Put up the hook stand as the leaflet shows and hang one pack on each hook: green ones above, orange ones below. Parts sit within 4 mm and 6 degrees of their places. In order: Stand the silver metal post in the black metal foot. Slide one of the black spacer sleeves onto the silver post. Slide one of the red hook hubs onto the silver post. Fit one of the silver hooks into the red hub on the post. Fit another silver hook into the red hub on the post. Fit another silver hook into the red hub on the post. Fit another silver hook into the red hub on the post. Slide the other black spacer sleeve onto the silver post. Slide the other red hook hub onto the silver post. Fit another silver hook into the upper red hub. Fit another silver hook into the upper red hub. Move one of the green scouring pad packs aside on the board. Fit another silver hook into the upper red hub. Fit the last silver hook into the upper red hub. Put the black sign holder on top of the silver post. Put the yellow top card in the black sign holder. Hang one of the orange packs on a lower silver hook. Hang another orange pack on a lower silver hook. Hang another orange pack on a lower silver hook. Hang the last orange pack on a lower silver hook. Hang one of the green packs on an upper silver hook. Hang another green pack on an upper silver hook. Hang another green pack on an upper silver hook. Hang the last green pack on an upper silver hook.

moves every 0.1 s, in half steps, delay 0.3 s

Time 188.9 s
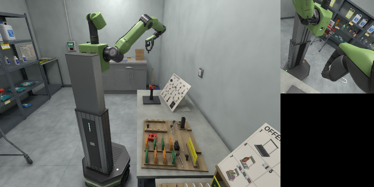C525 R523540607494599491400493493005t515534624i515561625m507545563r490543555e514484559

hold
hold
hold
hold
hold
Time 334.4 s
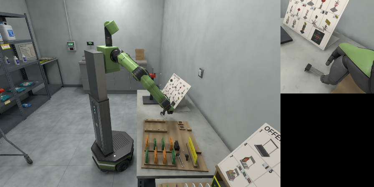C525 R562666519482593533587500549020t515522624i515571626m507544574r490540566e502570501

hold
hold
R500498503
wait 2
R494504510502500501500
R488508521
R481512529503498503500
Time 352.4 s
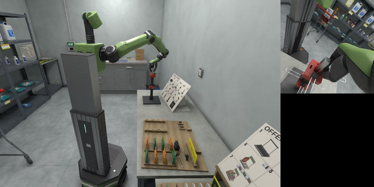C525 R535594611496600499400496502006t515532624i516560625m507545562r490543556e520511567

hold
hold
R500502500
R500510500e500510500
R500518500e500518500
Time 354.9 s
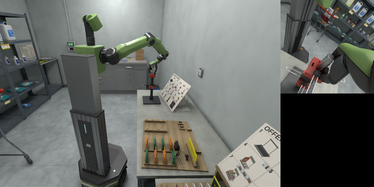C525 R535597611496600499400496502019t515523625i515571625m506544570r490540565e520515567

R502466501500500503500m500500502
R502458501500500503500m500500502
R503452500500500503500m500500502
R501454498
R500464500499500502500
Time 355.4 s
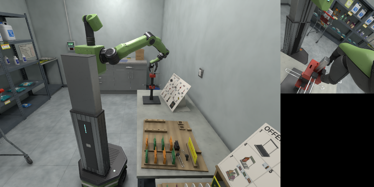C525 R535592611494600499400494502019t515523625i515571625m506544572r490540566e520514567

R500478500
R500490500
hold
hold
hold
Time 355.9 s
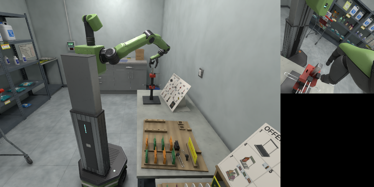C525 R535582611493600498400493503019t515523625i515571625m506544574r490540566e519511566

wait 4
R498500499t499496500i501506501m500500505
Rt499484502i502515502m499503522
Rt500474501i504525501m498525544
Rt500471499i506526499m497556545
Rt501479496i506519497m501553528
Ri505511497m502533508
Rm502517500
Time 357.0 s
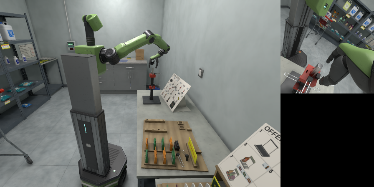C525 R535582611493600498400493503043t514509627i517586627m505547597r490540566e519511565

Rt500498500
hold
hold
hold
hold
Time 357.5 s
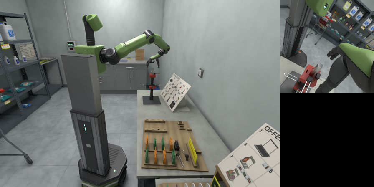C525 R535582611493600498400493503096t515488623i523606624m506604626r490540566e519511565

R500498500
R500488500e501490498
R498476499e501476498
R497470500500500500500e501468498
R498476499e501474498
R500488500
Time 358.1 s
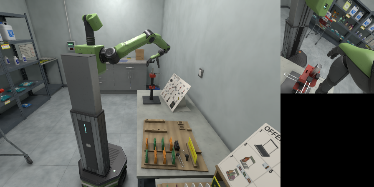C525 R535581611493600498400493503096t515488623i523606624m506606626r490540566e519510565

hold
hold
hold
hold
B499500498
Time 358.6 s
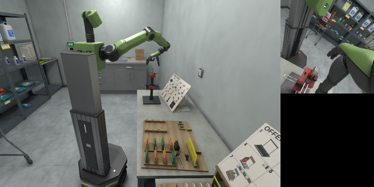C525 R535577611493600498400493503096t515488623i523606624m506606626r490540566e519505565

B493500489
B483500472
R499498492 B472501454
B464502440
R499494483503502500500 B461502436
B463502439
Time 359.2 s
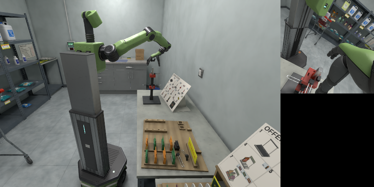C525 R537577605493600498400493506096t515488623i523606624m506606626r490540566e519505559

B469502449
B478501464
R500504513 B489501483
hold
R504502511
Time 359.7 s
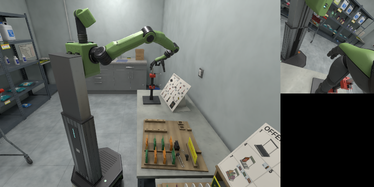C525 R541576554492600501404492528096t515488623i523606624m506606626r490540566e514505514

hold
hold
R497498495
hold
hold
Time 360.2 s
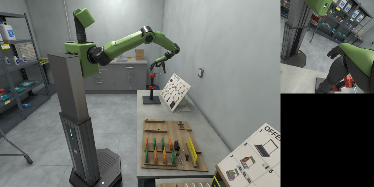C525 R541577549492600501405493531096t515488623i523606624m506606626r490540566e513504509

hold
R512514502502508494500t500506502i500489502m500494500
R523528498506516490500t500512501i500483501m500488499
R532538496509522486500i500485501m500489500
R542546496509528484500t500511500i500489500m500488500
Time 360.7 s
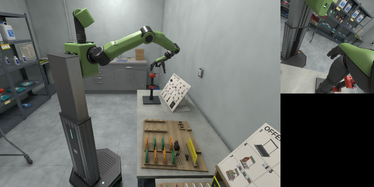C525 R541577549492600501405493531096t515488623i523606624m506606626r490540566e513505509

R548548496508530481500t500511500i500488500m500488500
R549548494508530481500t500513500i500488500m500488500
R550546490508530481500t500512500i500489500m500488500
R548546486508530481500t500511500i500488500m500488500
R547544485507532482500t500510500i500488500m500488500
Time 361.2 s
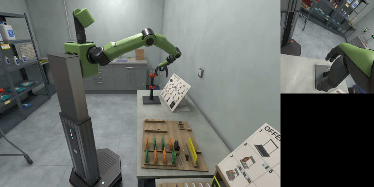C525 R551587548506600508414502550069t515503624i523585626m506589625r490540566e515509502

R548542483507532482500t500510500i500494500m500488500
R547540482507532482500t500510500i500496500m500495500
R545538478507532482500t500503500m500495500
R545536475506530484500t500504500
R543536471506532484500t500502499i500498499
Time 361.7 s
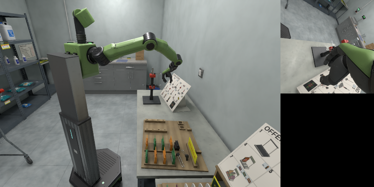C525 R565599544525596510433510573034t515520625i523567626m506571625r490540566e517515494

R543534468504532485500t500507498i500496499m500497499r500500499
R544530464503532484500t500502500i500499500m500499500r500500501
R542530462503532484500t500504499i500498500m500497499r500500499
R539530460503532484500t500507499i500497500m500496499r500500497
R536530454503532484500t500499500i500502500m501501500r500501500
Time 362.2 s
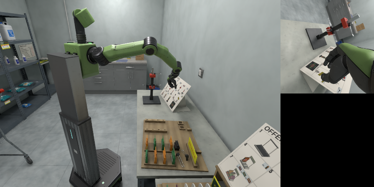C525 R578609536541591505459514590022t515528624i523564625m506565625r490540566e517521485

R532530449503532484500t500497501r500500501
R529528446503534484500
R529526443502534486500r500500501
R525524442500532484500
R520524441500532484500
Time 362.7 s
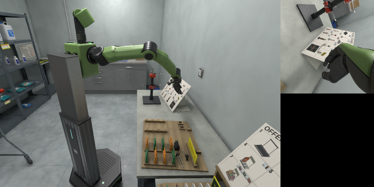C525 R588616523553584492491515598019t515531624i523564625m506564625r490540565e516527477

R517524439499534486500
R514522433499534486500
R510522432499532486500
R505520431499532486500
R504518427497534485500
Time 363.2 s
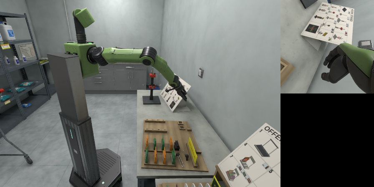C525 R595623506559577475524513596022t515529624i523566625m507565625r490540566e514533469

R500518425496534486500
R494518427496532486500
R489516429496532486500
R484516426496534486500
R479516425496532486500
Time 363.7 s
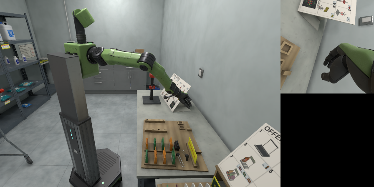C525 R596628485558568455554509584022t515529624i523566625m507565625r490540566e511540461

R474516426493532486500
R468512426493534486500
R462508427493534486500
R460508427490532487500
R454508427490532487500
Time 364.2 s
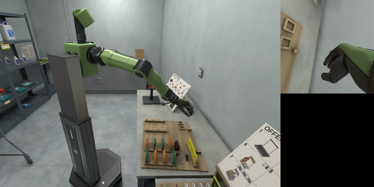C525 R591632464549559436577504563022t515529624i523566625m507565625r490540566e506549453

R448508428490534487500
R446504431490532487500
R443504434489532488500
R441500437489532488500
R437500442489532488500
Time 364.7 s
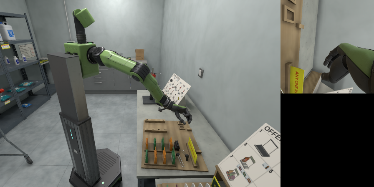C525 R579634444533548419593497537022t515529624i523566625m507565625r490540566e502553448

R431498445486532488500
R433502449486530491500
R456530466502522501500
R481562482515514510500
R494566495518506513500
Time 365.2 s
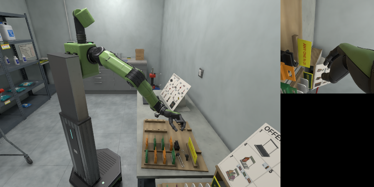C525 R561634427512537408599488508022t515529624i523566625m507565625r490540566e495560443

R499552502515500510500
R499528502509500505500
R499508502
hold
hold
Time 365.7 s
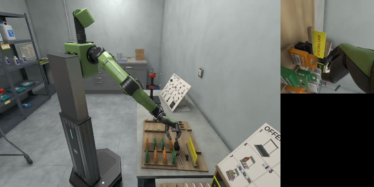C525 R554647422499545411600495496022t515529624i523566625m507565625r490540566e488571441

hold
hold
hold
R500498500
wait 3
R495506491500500503500
R493510481
R492516470503500503500
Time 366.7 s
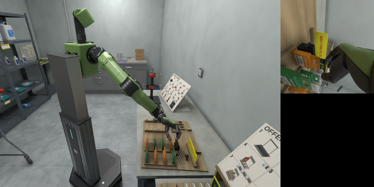C525 R554648422499546411600495496022t515529624i523566625m507565625r490540566e488571441

R497520463503502503500
R498518465503502503500
R500516472503500503500
R498512477503500503500
R499510483
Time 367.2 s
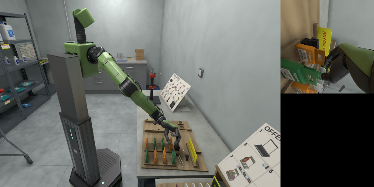C525 R553651416497547412600497495022t515529624i523566625m507565625r490540566e486573440

R499508486502502501500
R499508489
R499504492
hold
hold
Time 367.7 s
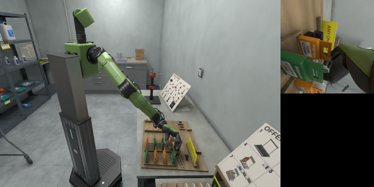C525 R553655410495549413600499494022t515529624i523566625m507565625r490540566e485575440

hold
Rt500505500i500496500m500495500
hold
Ri500496500
Rt500504500i500496500m500495500
Rt500504500i500496500m500495500
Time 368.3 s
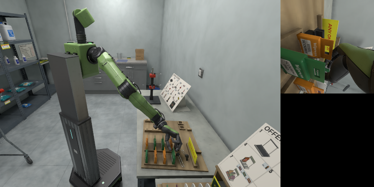C525 R553655409495549413600500494018t515531624i523564625m507563625r490540566e484575440

Ri500496500m500495500
Rt500504500i500495500m500495500
Rt499504500i500495500m500495500
Rt499504500i500495500m500495500
Rt500499500i500495500m499499500
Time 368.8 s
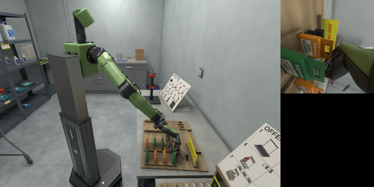C525 R553655409495549413600500494005t516537624i524558625m507556625r490540566e484575440

Rt501505498i500499499m499498498
Rt501511496i499497498m499495497r500500497
Rt501516494i499496497m499493496
Rr500500497
Rt501513495r500500497
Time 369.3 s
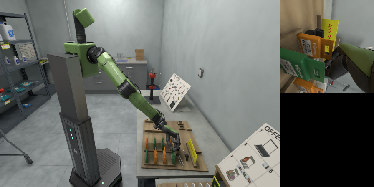C525 R553655409495549413600500494000t515538624i524553625m506553625r490540566e484575440

R499494502i498494498r500500497
R499482502e500480500
R500466500r500500497e500466500
R498454499e501454498
R497450500t501510497i499495498m500494497r500501497e501452498
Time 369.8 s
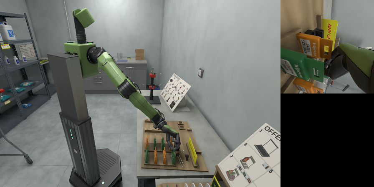C525 R553655409495549413600499494000t515540624i523554625m505552625r490540561e484574440

R499458502t500508498i500496499m500495498e500456500
R500472500r500501498e499472502
R500490500r500501499
Ri499496498r500501499
hold
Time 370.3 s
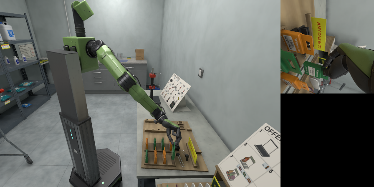C525 R553643409495549413600499494000t515540624i523554625m506553625r490541557e484564440

hold
hold
R501482498497498497500
R503462497492498494500
R500446497488496490500
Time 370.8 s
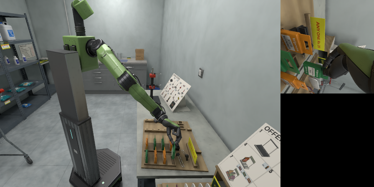C525 R553643409495549413600500494000t515540624i523554625m506553625r490542556e484562440

R496440502486494488500
R493450505488494490500
R495466506491496492500t500511496i499495498m500494497r500501500
R497482503495498496500t500509496i499496498
Rt500508497i499496499m500495497
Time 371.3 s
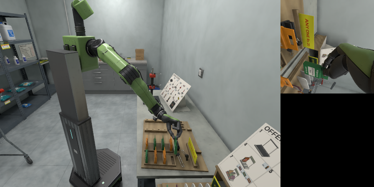C525 R553631408503541409600491499000t515540624i523554625m506553625r490542556e488553438

hold
hold
B502500504
B508500516
B516500532
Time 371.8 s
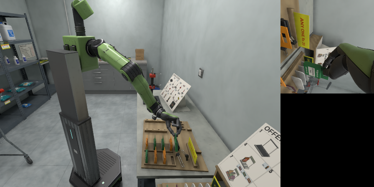C525 R553628409505538408599488501000t515540624i523553625m506552625r490543556e490548439

R504498511 B524501544
B529501551
R502498510 B532501555
B532501556
B529501553
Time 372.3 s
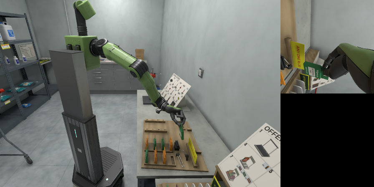C525 R568628438517538409598488514000t515540624i523553625m506552625r490543556e501548455

B524500543
B517500530
R498500493 B509499516
R498500490
hold
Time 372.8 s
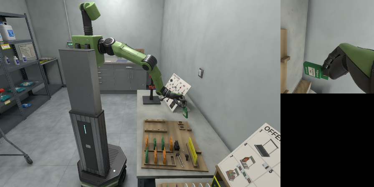C525 R587628490535538414594489533000t515540624i523553625m506552625r490543556e517549495

hold
hold
hold
hold
hold
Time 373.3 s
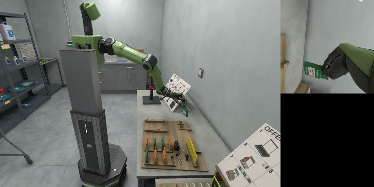C525 R587628492536538415593488534000t515540624i523553625m506552625r490543556e519549499

hold
hold
B500500500
R499504502
R500518500e500518500
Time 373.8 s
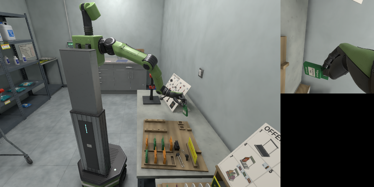C525 R587628493537538415593488535000t515540624i523553625m506552625r490543556e519549500

R500532500e502534501
R500538500e502538501
R502528501e500528500
hold
hold
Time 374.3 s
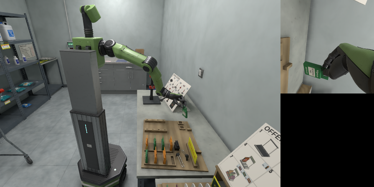C525 R587633494536538415593489535000t515540624i523553625m506552625r490543556e519552500

hold
hold
hold
R484512494502506501500
R466524490503512503500
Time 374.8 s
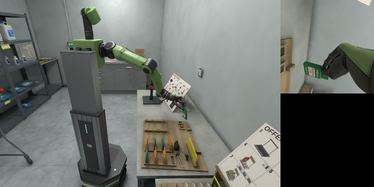C525 R587635494536538415593488535000t515540624i523553625m506552625r490543556e519556500

R454536490505518504500
R446546496505520507500
R442550501506520508500
R441548505506518508500
R452538507505514507500
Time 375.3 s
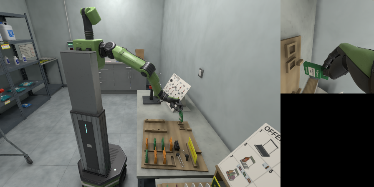C525 R580641492527541413596490525000t515540624i523553625m506552625r490543556e515561497

R468526507503508505500
R485514506502504504500
hold
R500500500
hold
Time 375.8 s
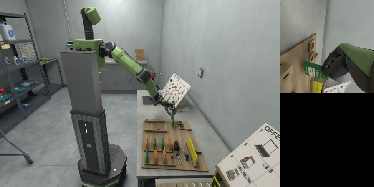C525 R567652493513546412599495513000t515540624i523553625m506552625r490543556e509572495

R500500500
R500508500e500510500
R500518500e500520500
R500522500t499508497i499496498m500496498e500524500
Re500514500
R499502502
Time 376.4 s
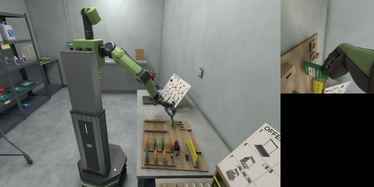C525 R567653493513546412599495512000t515540624i523553625m506552625r490543556e508574495

hold
hold
R500500500
Rt500507498m500497499
Rt500503499i500499499m500499499
